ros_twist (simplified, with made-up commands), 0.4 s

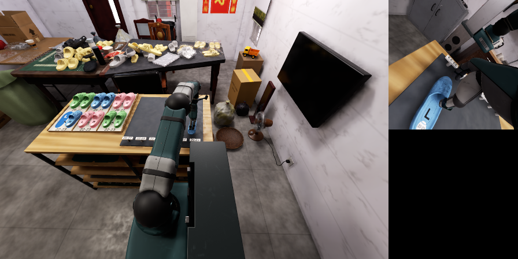R -48 -526 66, 10 2 -99, 6 100 3, 68, tips 15 5 124, 21 88 126, 4 88 125. Base. Head -90 50. Camera -60 96 746, 0 -64 -77, -100 0 0

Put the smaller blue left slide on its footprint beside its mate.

twist: {linear: {x: 0.000, y: 0.000, z: -0.058}, angular: {x: 0.00, y: -0.01, z: -0.01}}
gripper: {position: 0.068}
thumb: {thumb_x: 0.000, thumb_y: 0.000, thumb_z: 0.000}
index: {index_x: 0.000, index_y: 0.000, index_z: 0.000}
middle: {middle_x: 0.000, middle_y: 0.000, middle_z: 0.000}
cmd_vel: {linear: {x: 0.000, y: 0.000}, angular: {z: 0.000}}
head: {pan: 0.00, tilt: 0.00}
